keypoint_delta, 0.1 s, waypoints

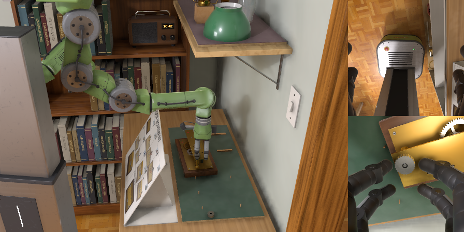R 111 874 1226, 0 100 0, 12 0 99, 31, tips 18 -23 147, 18 23 147, -18 23 147, -18 -22 147. L -399 725 1520, 0 100 0, 99 0 -11, 126, tips 18 74 147, 18 -74 147, -18 -74 147, -18 74 147. Base. Camera 983, 0 50 87, 100 0 0

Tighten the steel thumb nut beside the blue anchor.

R499499509527501499472501500t500500500i500500500m500499500 L500500500499501500499501500 B500500500
